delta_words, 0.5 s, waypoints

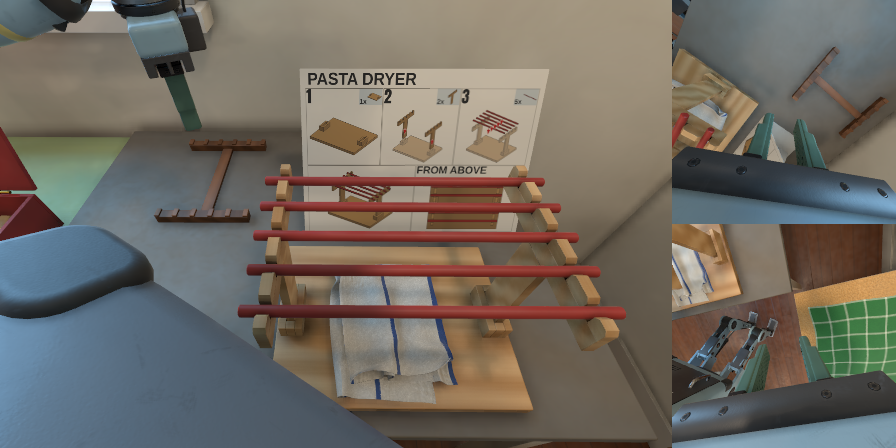R 448 230 -16, -18 98 10, 98 19 0, 40. L -196 233 388, 0 100 -1, -43 1 90, 28. Base. Head 31 50. Camera 512, 0 77 64, 100 0 0

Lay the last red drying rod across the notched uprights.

R right 0 L left 37 down 7 away 32 ccw 4 B500500500
